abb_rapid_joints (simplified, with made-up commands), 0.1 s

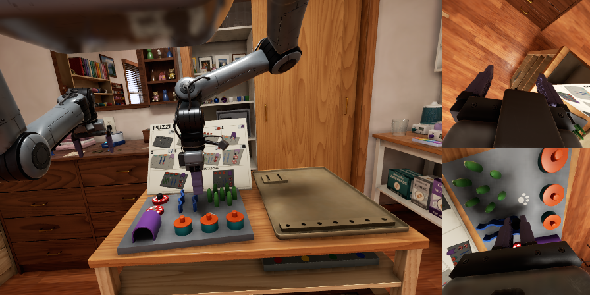R joints 69 20 -108 108 -71 -27 89, 306 -64 97, -1 0 -100, -100 4 1, 19. L joints 12 5 4 101 5 -97 8, 542 326 193, 28 8 -96, 30 -95 0, 94. Torso joints 638. Base. Camera -300 -103 361, 97 -6 -23, -8 -99 -8
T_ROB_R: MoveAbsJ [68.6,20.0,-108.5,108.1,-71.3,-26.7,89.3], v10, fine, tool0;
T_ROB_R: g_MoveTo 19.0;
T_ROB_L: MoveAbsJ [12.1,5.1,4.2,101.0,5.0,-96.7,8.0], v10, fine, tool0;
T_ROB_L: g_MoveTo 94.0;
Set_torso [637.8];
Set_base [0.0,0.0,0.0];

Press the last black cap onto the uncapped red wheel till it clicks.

T_ROB_R: MoveAbsJ [70.2,10.7,-109.5,101.4,-70.9,-23.3,92.3], v400, fine, tool0;
T_ROB_R: g_MoveTo 11.0;
T_ROB_L: MoveAbsJ [12.1,5.1,4.3,101.2,5.0,-96.8,7.9], v10, fine, tool0;
Set_torso [636.6];
Set_base [0.1,0.0,0.0];
